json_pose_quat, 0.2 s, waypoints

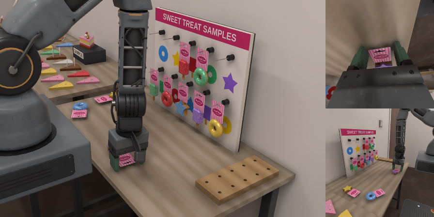R 333 20 15, 0 12 -99, -100 6 1, 66. Camera -63 -700 571, 52 73 -43, 82 -57 3
{"arm": {"position": [0.333, 0.020, 0.015], "rotation": [0.041, -0.684, 0.727, 0.045], "gripper": 0.066}}

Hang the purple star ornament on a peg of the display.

{"arm": {"position": [0.332, 0.020, 0.015], "gripper": 0.029}}
